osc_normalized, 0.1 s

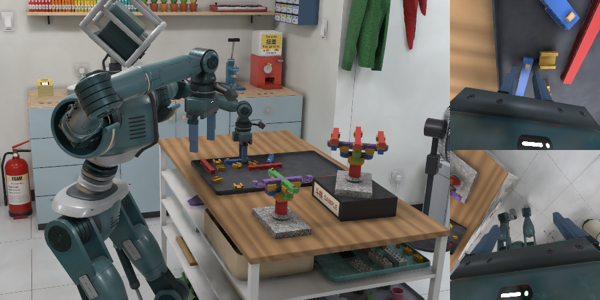R 378 -175 1143, 0 0 -100, 0 -100 0, 110. L 235 665 830, 1 1 -100, 52 -85 0, 33. Base. Camera 885 -1493 1551, -31 91 -29, 95 33 2

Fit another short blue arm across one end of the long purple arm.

[0.000, 0.000, 0.000, 0.000, 0.000, 0.000, -1.00, 0.001, 0.001, -0.004, 0.000, 0.000, 0.000, 0.39, 0.000, 0.000, 0.000]
